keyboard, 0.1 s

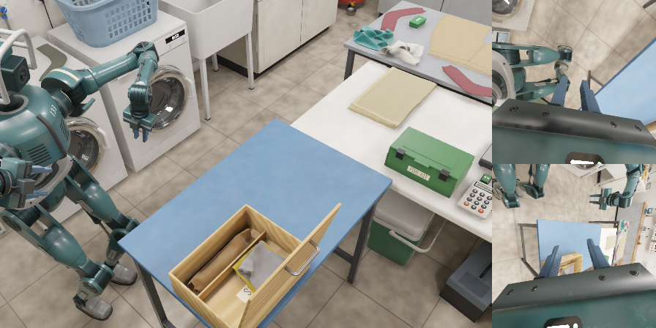R -542 795 731, 26 70 67, 25 -72 65, 49. L -429 1060 1188, -19 98 6, 91 20 -35, 25. Base. Camera 2084, -3 72 70, 100 4 0

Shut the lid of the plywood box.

B -1 -15 1.3
